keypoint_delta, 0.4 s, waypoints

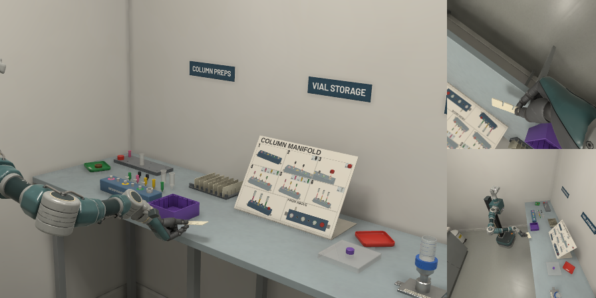R -107 731 1712, 77 2 64, 9 99 -13, 0, tips 15 43 125, 16 55 126, 6 44 67, -10 41 60, -21 40 54. Base. Camera 1633, 1 27 96, 100 -3 0

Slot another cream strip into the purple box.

R527463479441527550450523541t501507498i501492497m500500500r500500500l500500500 B500500500
